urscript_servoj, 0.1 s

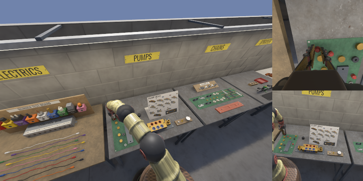R joints -41 63 20 50 -1 46 21, 610 502 42, 1 0 -100, 35 -94 1, 22. Torso joints 415. Base. Camera 64 207 1057, 72 4 -69, 7 -100 1
servoj([-0.7164, 1.0997, 0.3537, 0.8737, -0.0108, 0.7988, 0.3692])
rq_move(212)
set_torso([0.415])
set_base([0.000, 0.000, 0.0000])

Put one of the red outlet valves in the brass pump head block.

servoj([-0.6757, 0.9832, 0.4097, 0.9863, -0.0093, 0.7504, 0.3281])
rq_move(221)
set_base([0.000, 0.000, 0.0001])
